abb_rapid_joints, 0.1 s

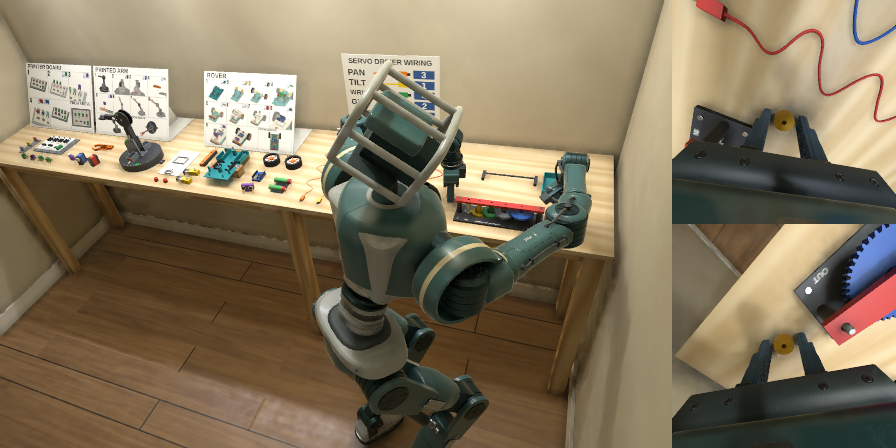R joints 85 -4 -97 39 -88 82 -150, 587 -3 17, -1 0 -100, -22 98 0, 36. L joints 70 64 -80 111 79 -86 11, 415 296 15, 0 0 -100, 59 81 0, 36. Torso joints 323. Base. Camera -378 -743 1067, 26 71 -66, 88 -45 -14
T_ROB_R: MoveAbsJ [84.9,-3.8,-97.1,38.5,-87.7,82.3,-150.0], vmax, fine, tool0;
T_ROB_R: g_MoveTo 36.2;
T_ROB_L: MoveAbsJ [70.3,64.0,-80.1,111.0,79.2,-86.1,10.7], vmax, fine, tool0;
T_ROB_L: g_MoveTo 36.2;
Set_torso [322.5];
Set_base [0.0,0.0,0.0];

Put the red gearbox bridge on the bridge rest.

T_ROB_R: MoveAbsJ [86.3,-3.1,-96.6,39.7,-87.2,83.6,-149.1], vmax, fine, tool0;
T_ROB_L: MoveAbsJ [72.2,64.4,-78.6,111.8,81.1,-88.7,10.5], vmax, fine, tool0;
Set_base [-0.1,0.0,0.0];
